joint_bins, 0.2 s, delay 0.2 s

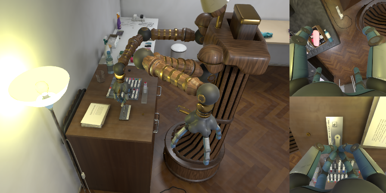R joints 0 92 -100 80 95 -80 122, 641 202 958, -2 1 -100, 74 -67 -2, 12, tips 0 -16 177, 15 1 177, 1 15 177, -16 -2 177. L joints 22 113 74 112 -118 -95 -29, 162 735 1255, 0 0 -100, 34 -94 0, 195, tips 0 110 179, 110 0 179, 0 -110 179, -110 0 179. Torso joints 319. Base. Camera 311 1361 2062, 10 -74 -67, -99 -14 0

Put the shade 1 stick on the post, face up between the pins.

126 129 126 128 129 130 129 0 128 128 128 128 128 128 128 128 128 128 128 128 128 128 128 128 128 128 128 255 128 128 128 128 128 128 128 128 128 128 128 128 127 128 128 128
